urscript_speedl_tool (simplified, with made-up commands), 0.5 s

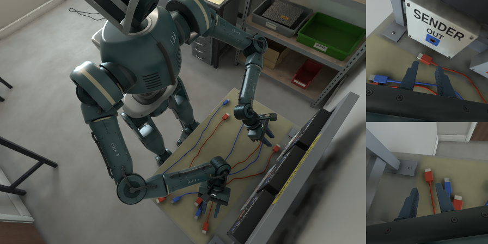R 30 877 70, -18 76 -62, -95 4 32, 35. L 312 878 362, 63 71 -30, -42 -1 -91, 34. Base. Camera 945, -7 88 47, 100 8 0

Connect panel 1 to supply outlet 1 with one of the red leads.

right: speedl(in_tool([0.002, 0.002, 0.007, -0.06, 0.07, 0.01]), a=5)
right: rq_move(175)
left: speedl(in_tool([-0.002, 0.002, 0.007, 0.04, 0.00, 0.00]), a=5)
left: rq_move(175)
set_base([0.000, 0.000, 0.000])
